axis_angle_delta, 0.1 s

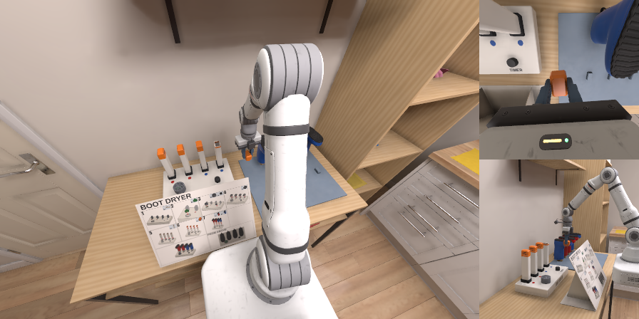R 531 -76 217, 0 -1 -100, 8 -100 1, 29. Base. Head -17 47. Camera 0 127 792, 65 -20 -73, -29 -96 0

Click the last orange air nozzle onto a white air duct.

position: 3.3 4.0 2.3; rotation: 0.00 0.00 -1.00 1.5; gripper: 1.6
base: 0.0 0.0 0.0
